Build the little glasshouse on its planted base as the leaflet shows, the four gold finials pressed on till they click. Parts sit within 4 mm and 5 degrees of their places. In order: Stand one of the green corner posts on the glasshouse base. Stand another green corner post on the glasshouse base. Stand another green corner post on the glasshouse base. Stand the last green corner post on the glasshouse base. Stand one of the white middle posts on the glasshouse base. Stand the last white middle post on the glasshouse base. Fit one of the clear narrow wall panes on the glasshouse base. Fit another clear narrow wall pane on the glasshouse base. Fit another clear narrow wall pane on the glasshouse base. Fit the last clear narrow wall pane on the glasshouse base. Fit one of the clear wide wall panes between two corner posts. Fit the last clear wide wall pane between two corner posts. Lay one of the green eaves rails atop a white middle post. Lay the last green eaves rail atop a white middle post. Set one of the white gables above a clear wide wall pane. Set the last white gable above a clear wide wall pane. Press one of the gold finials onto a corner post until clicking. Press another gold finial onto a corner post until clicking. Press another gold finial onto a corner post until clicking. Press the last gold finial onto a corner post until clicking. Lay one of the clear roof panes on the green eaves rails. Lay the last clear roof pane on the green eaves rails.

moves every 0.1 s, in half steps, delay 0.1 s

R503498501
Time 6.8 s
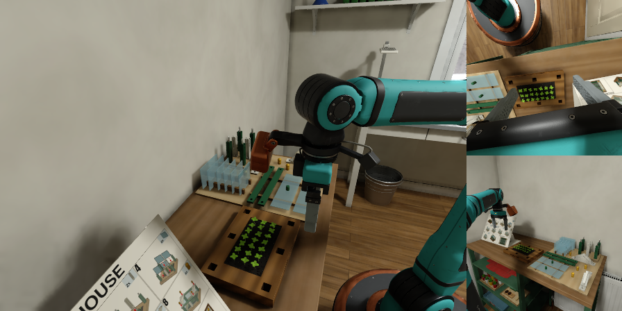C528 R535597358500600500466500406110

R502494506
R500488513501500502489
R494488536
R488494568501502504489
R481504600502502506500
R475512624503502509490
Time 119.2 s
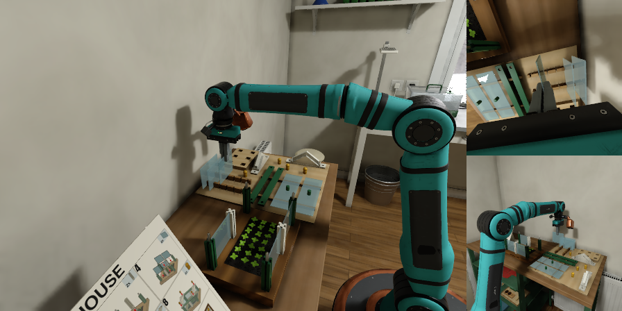C528 R486619457500600500409500542002

R530428378
R530428380
R529428378
R529428380498500501500
R528430381
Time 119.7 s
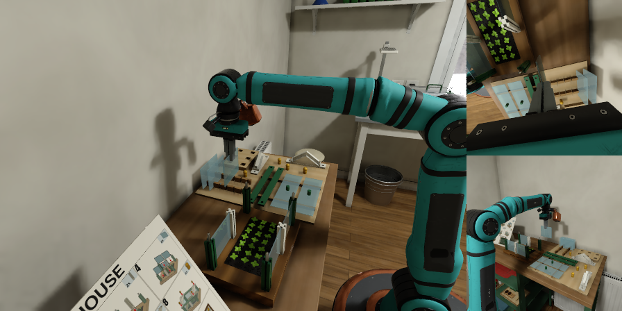C528 R491605432500600500410500543002

R526450392
R523476407
R517504437
R510520464
R505518487
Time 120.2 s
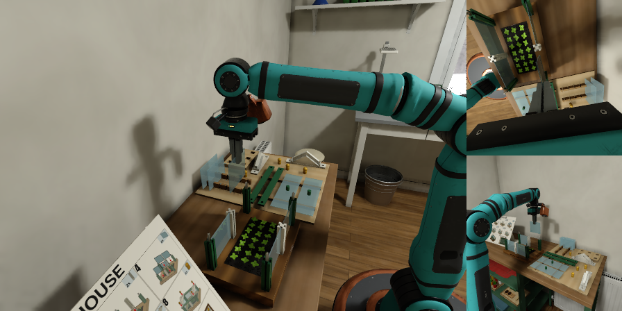C528 R496597411500600500410500543002

hold
hold
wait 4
R504498503
hold
hold
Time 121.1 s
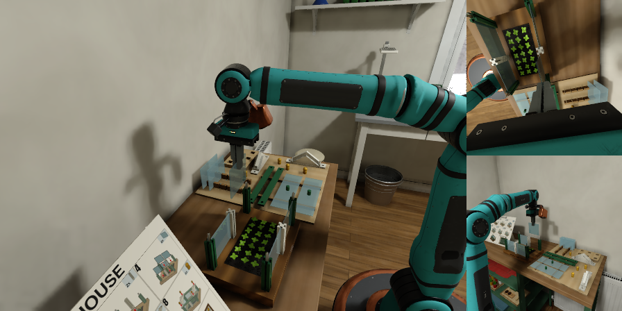C528 R497599410500600500410500543002

hold
hold
R502508499
R501520497500502500500
R501534497
R501542497
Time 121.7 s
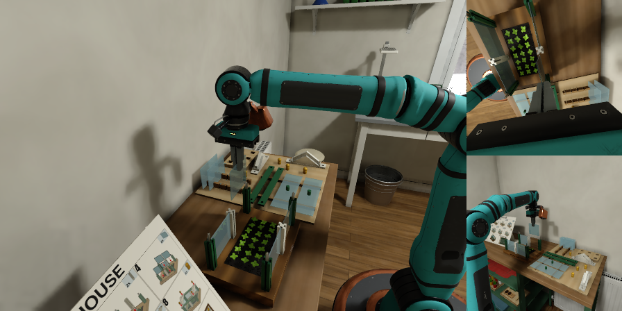C528 R497601410500600500410500543002

R502548499
R502550499
R503560501
R502570499
R502582499
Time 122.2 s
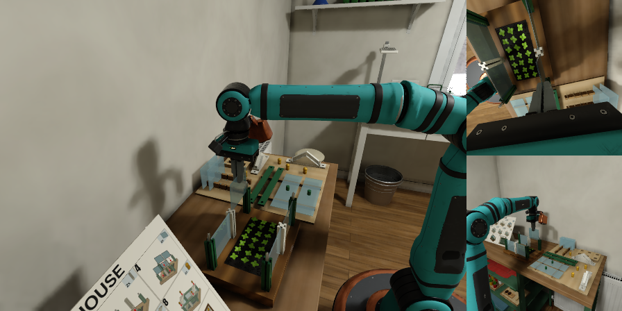C528 R496612409500600499410500543002

R502586499
R503582501
R503574501
R503554501
R502534499
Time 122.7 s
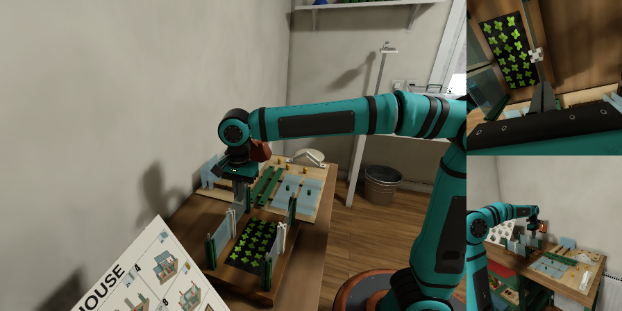C528 R496629409500600499410500543002

R502516499
hold
hold
R502498499
hold
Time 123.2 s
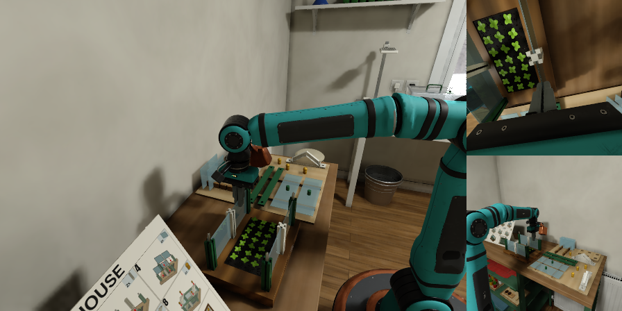C528 R496632409500600500410500543002

hold
hold
R503498501500500500513
hold
hold
hold
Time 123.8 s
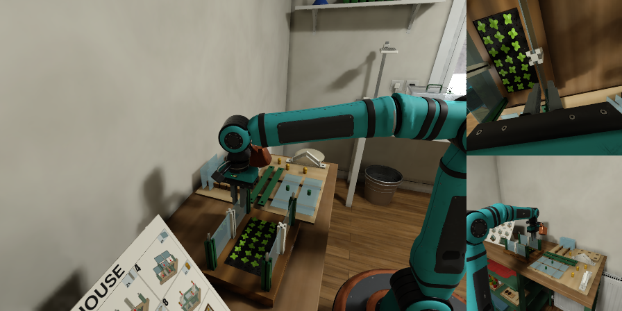C528 R496632409500600499410500543015

R502496499
R502488499
R503476501
R501452506
R497432517
R488436548
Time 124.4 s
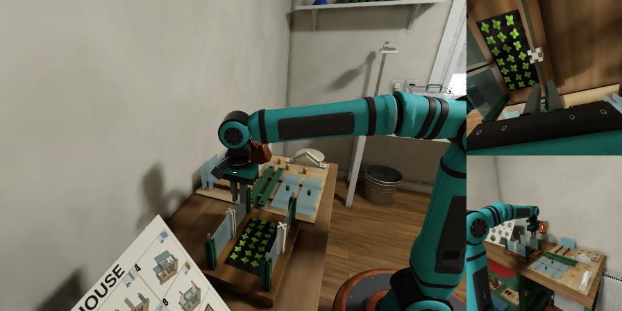C528 R496628410500600499410500544015

R475456583
R464480615
R459492633500498500500
R460498639
R460498641502498499503
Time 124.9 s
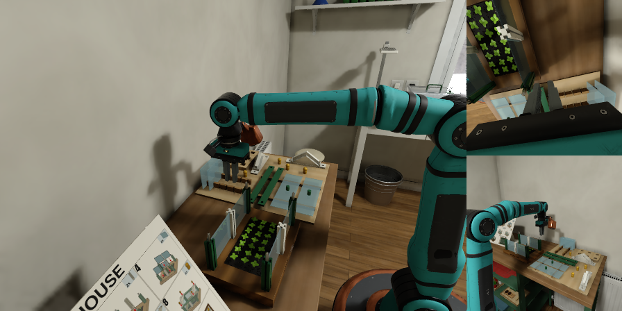C528 R490621429500600499410501543015

R460500640
R458500641501500497500
R458500641
R457500639
R461500633
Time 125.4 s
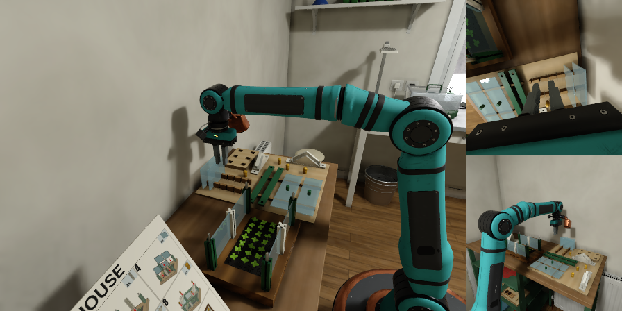C528 R481621457502600499409502542018

R464502621
R472508592
R483518559
R492518526
hold
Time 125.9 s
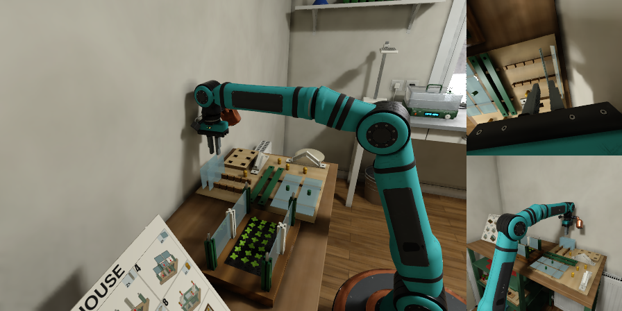C528 R475623478502600499409502542018

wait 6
R501496497
hold
hold
R501498497
hold
hold
R501506497
R501518497499500498500
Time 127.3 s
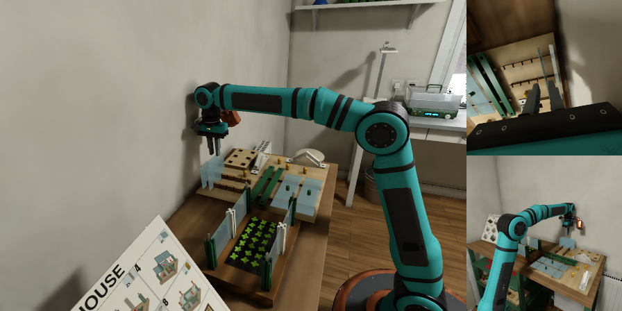C528 R475624478502600499410502543018

R501538497
R502554499
R502558499
R502552499
R501536497
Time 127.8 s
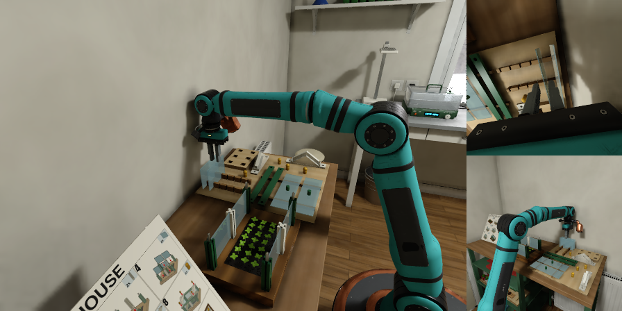C528 R475632478502600499410503543018

R501526497
hold
hold
hold
R502498499499500498482
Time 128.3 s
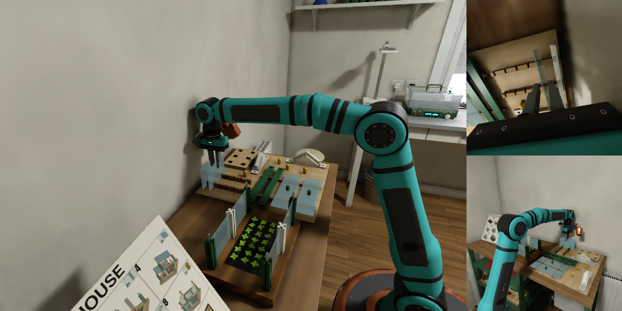C528 R474638478502600499410503543018

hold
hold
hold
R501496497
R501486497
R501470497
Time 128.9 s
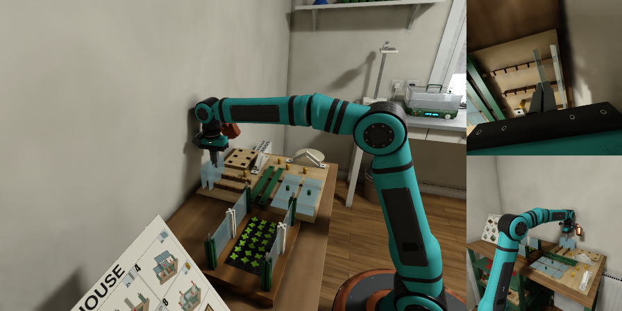C528 R475638478503600498410504542002

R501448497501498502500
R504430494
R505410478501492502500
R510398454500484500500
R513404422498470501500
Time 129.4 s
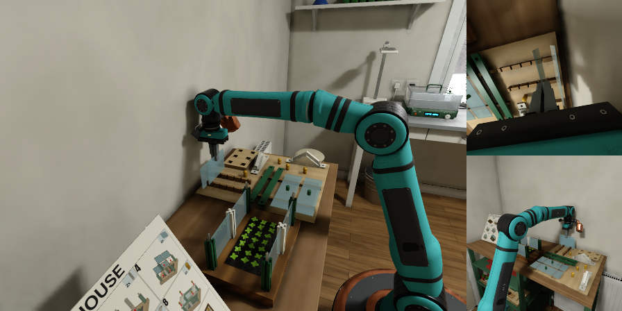C528 R475629478503600499409503541003

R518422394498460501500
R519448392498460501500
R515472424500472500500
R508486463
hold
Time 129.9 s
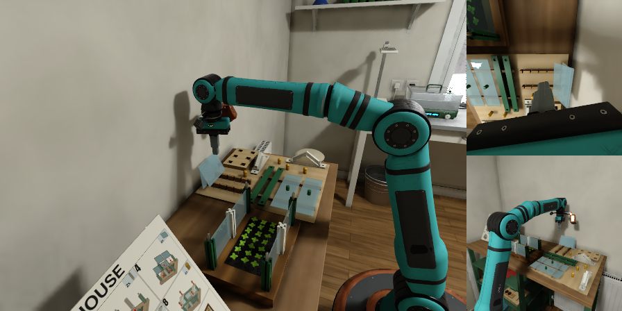C528 R478614460503600499402503519000

hold
R499500508500504500510
R497502517500508502527
R490506536500514502500
R486510554500520502526
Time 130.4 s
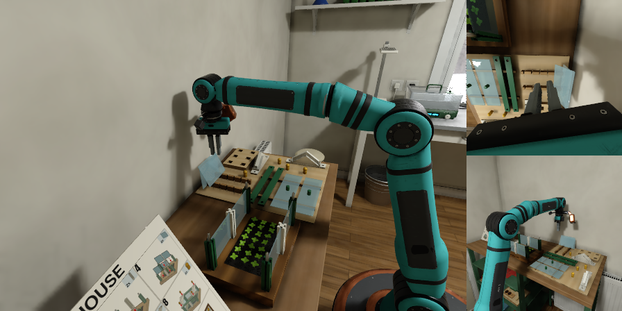C528 R477614460503600499402503519023

R480512568502524502500
R479516573503528503517
R480520568503526503500
R483526558501524504500
R489530540501516502500
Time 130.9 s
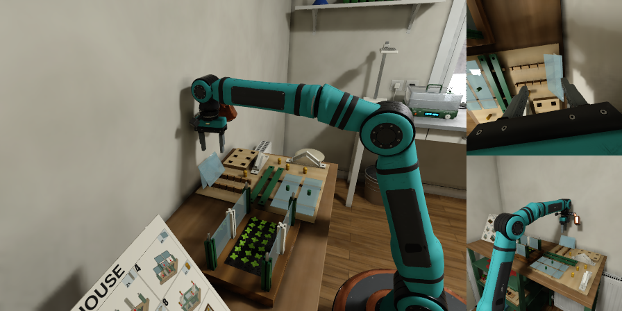C528 R473617473501600500406501535065

R494530522
R499520507
hold
hold
hold
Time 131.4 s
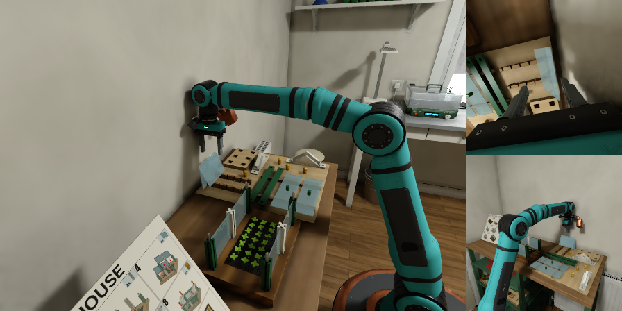C528 R472622478500600500409500541065

R502504499
R502514499
R503530501500502500500
R503540501
R503540501
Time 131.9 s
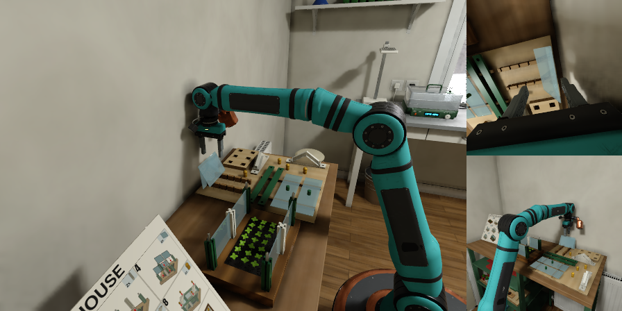C528 R472626479500600500409500542065

R502534499
R502524499
R503518497
R505510496
R508504494
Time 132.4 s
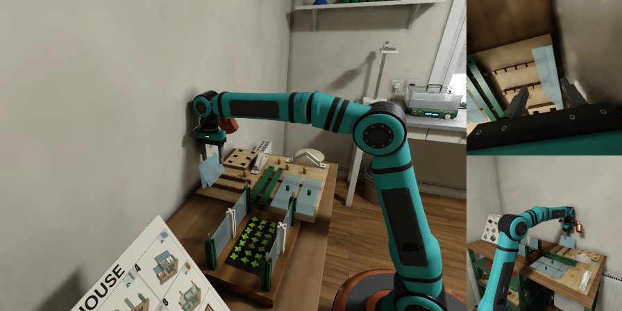C528 R472632479500600500409500542065

R513496494
R516492492
R520490491
R519490489500500500483
hold
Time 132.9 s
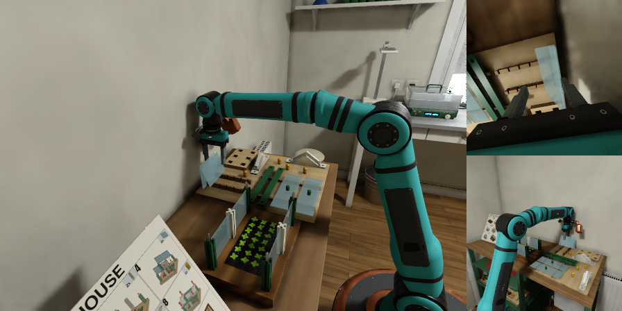C528 R475632478500600500409500542065

R508496494500500500474
R504502498
R502504499500500500484
R502504499
hold
